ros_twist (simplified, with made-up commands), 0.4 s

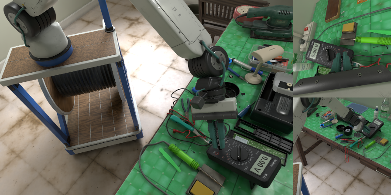R 824 479 61, 71 -5 -70, -42 -83 -37, 8. Camera 1026 284 582, -62 5 -78, 21 97 -10

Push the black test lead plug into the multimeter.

twist: {linear: {x: 0.002, y: 0.002, z: -0.029}, angular: {x: 0.00, y: 0.00, z: 0.00}}
gripper: {position: 0.000}
